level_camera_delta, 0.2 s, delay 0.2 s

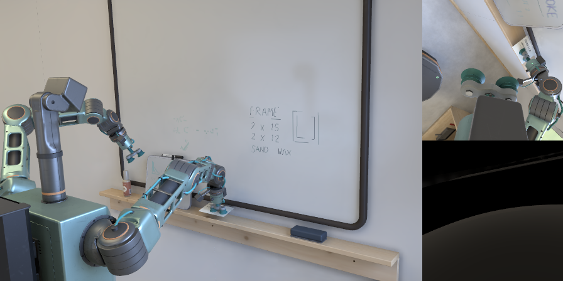R 6 597 1714, 5 94 34, 81 16 -57, 0. L -314 366 1745, 49 84 24, 87 -50 -2, 40. Camera 1592, -1 17 98, 100 4 0

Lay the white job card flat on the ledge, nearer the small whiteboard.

R476522528501500499500 L487544555527516504500
